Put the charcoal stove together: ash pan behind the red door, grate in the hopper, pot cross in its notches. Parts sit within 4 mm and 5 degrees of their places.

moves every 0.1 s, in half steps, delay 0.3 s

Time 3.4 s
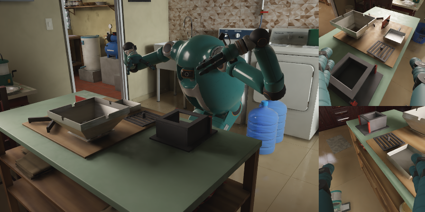C520 R473579628534541416407501463126t500425646i512574647m488574647e452596740 L543556519412546515517500599126t500575645i512426647m488426647e627589541

hold
B495502497
B483505491
B469509484
B462512481
B465511483
B478507489
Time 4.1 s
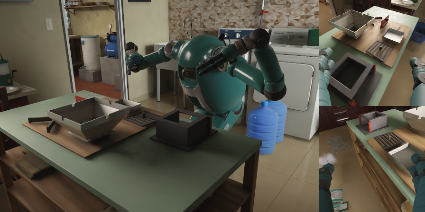C520 R475579629533541415407501464126t500425646i512574647m488574647e456596742 L543556520413546516518500598126t500575645i512426647m488426647e628589541

hold
hold
hold
hold
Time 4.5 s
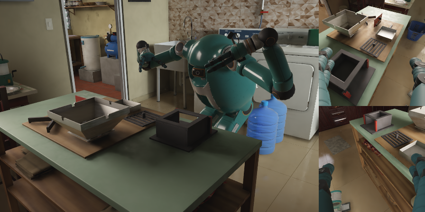C520 R490578638528541414405500469126t500425646i512574647m488574647e474596751 L553556526413545520523500597126t500575645i512426647m488426647e636589542

hold
hold
hold
L498500501
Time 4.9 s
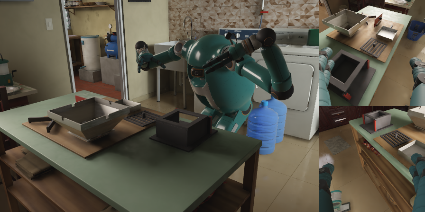C520 R488579638529541414405501469126t500425646i512574647m488574647e474596751 L551556525413546520522500597126t500575645i512426647m488426647e636589542

L493500504501500498500
L479502511502498494500e489494493
L460502519503496490500e477488486
L445500527503494488500e470480482
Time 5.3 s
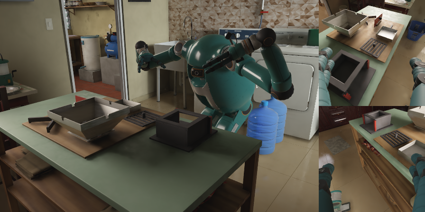C520 R488579638529541414405501469126t500425646i512574647m488574647e474596751 L551556526413546520522500597126t500575645i512426647m488426647e636589542

L437502535504492486500e464476480
L431504544502490484500e460468477
L427504549500486484500e460460477
L431502552500484485500e460456479
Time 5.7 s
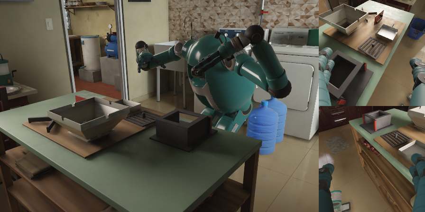C520 R488579638529541414405501469126t500425646i512574647m488574647e474596751 L541557530417552518519496598126t500575645i512426647m488426647e632586539

L437502552497482487500e459448483
L444506549497478489500e462448486
L453506546495478495500e473450491
L463506540497478497500e479450494
